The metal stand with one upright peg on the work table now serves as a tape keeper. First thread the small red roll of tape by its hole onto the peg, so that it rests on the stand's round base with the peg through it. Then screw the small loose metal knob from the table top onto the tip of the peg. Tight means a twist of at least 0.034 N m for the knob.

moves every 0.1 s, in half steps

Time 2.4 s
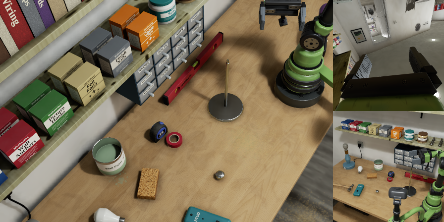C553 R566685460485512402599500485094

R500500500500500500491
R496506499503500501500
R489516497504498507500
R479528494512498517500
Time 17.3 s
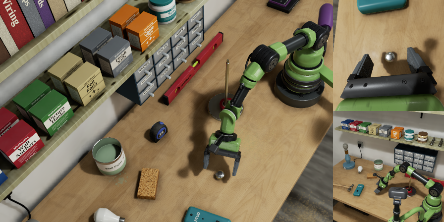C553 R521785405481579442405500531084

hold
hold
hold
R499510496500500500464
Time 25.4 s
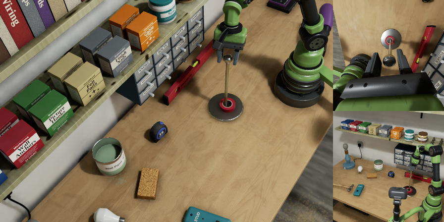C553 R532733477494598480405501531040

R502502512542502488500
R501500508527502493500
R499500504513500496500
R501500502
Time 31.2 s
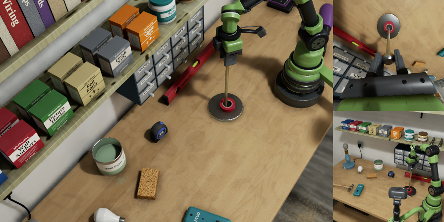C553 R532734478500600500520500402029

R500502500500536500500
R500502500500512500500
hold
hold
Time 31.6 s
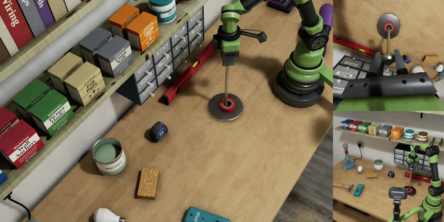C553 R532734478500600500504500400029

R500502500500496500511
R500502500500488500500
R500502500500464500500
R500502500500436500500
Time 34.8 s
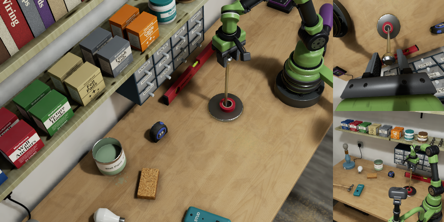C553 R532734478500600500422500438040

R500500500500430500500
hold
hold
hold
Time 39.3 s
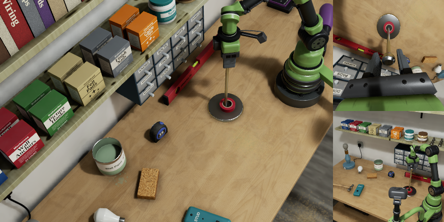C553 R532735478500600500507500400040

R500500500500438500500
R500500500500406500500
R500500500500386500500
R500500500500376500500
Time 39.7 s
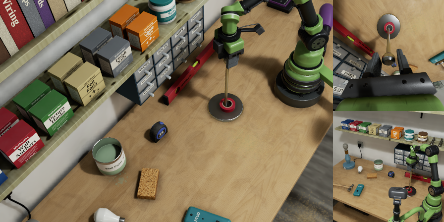C553 R532735478500600500552500414040

R500500500500374500500
R500500500500382500500
R500500500500396500500
R500500500500430500500
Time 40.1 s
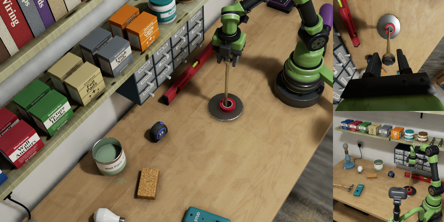C553 R532735478500600500595500468040

hold
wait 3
R500500500500500500484
hold
hold
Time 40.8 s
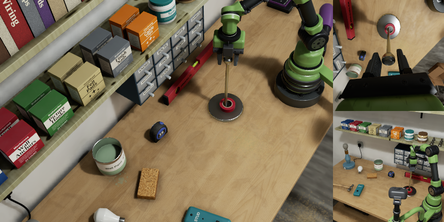C553 R532735478500600500599500484040

hold
hold
hold
R500500500500516500500
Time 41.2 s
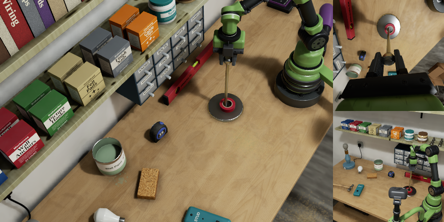C553 R532735478500600500599500484029

R500500500500544500500
R500502500500570500500
R500502500500584500500
R500502500500588500500
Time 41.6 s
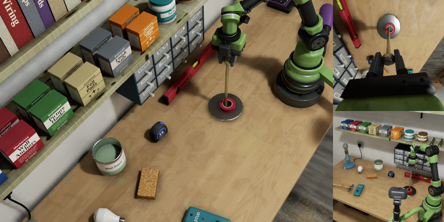C553 R532735478500600500588500452029

R500502500500588500500
R500502500500580500500
R500502500500564500500
R500502500500548500500
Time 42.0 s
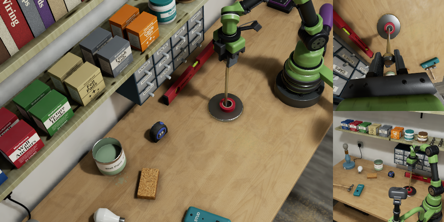C553 R532735478500600500556500417029

R500502500500536500500
R500502500500532500500
R500502500500530500500
R500502500500528500500
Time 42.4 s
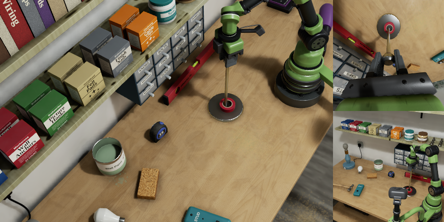C553 R532735478500600500538500408029

R500500500500500500500
hold
hold
hold
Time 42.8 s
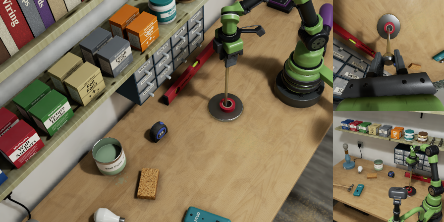C553 R532735478500600500537500407029

hold
R500500500500500500531
hold
hold
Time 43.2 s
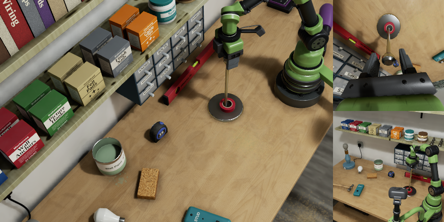C553 R532735478500600500538500407060

hold
hold
R500492500
R500482500
R508466493
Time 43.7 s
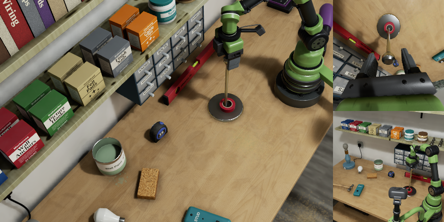C553 R532734478500600500538500407060

R520452485
R539452470
R556462458
R558478458
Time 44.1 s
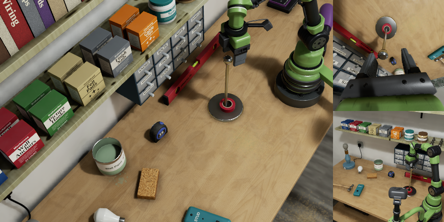C553 R538726474500600500538500407060

R547488465
R531494479
hold
hold
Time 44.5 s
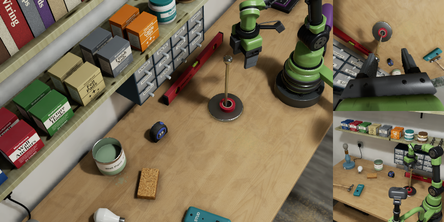C553 R544724469500600500538500407060

hold
R500500500
hold
hold
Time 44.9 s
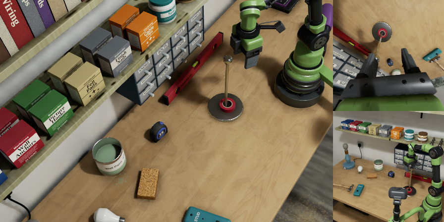C553 R544724469500600500538500407060

hold
hold
hold
hold
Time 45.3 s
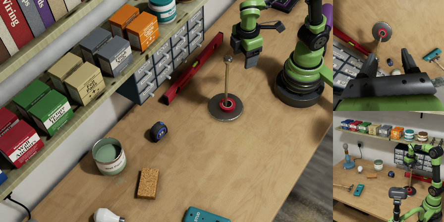C553 R544724469500600500538500407060

done
